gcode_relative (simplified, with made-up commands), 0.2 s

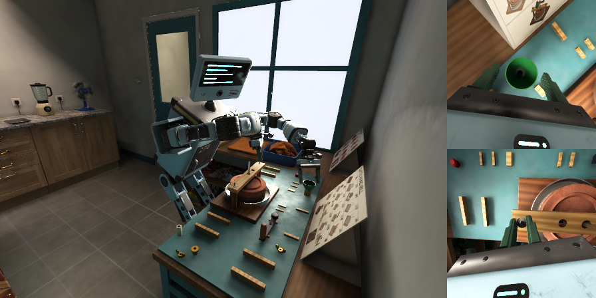R 418 68 196, 25 6 -97, 26 -97 0, 19. L 684 141 97, 28 -38 -88, -81 -59 0, 86. Base. Camera 800 -944 651, -49 79 -35, 85 53 1

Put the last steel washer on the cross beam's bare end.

T1 G91 G1 X-4.6 Y-0.4 Z-1.2 A0.9 B-2.8 C0.5 S0.0
